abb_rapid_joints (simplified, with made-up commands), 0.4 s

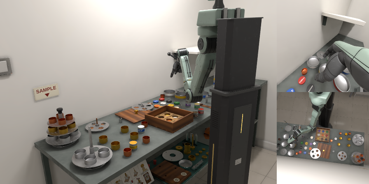R joints 14 21 127 -10 -102 43, 634 -135 237, 37 21 -91, 58 -82 5, 51, tips 19 8 149, 19 104 150, 8 52 89, -14 48 79. Torso joints 634. Camera -950 967 657, 86 -42 -28, -44 -89 -4
MoveAbsJ [13.7,21.0,126.8,-9.7,-102.4,43.0], v10, fine, tool0;
g_MoveTo 51.3;
Set_thumb [19.3,7.8,148.8];
Set_index [19.1,104.2,150.5];
Set_middle [8.2,52.1,89.3];
Set_ring [-13.6,48.4,79.5];
Set_torso [634.4];

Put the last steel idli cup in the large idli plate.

MoveAbsJ [20.2,22.6,114.7,-5.9,-91.1,40.2], v300, fine, tool0;
g_MoveTo 51.7;
Set_thumb [19.4,7.1,148.8];
Set_index [19.1,104.4,150.5];
Set_middle [8.2,52.2,89.0];
Set_ring [-13.6,48.4,79.6];
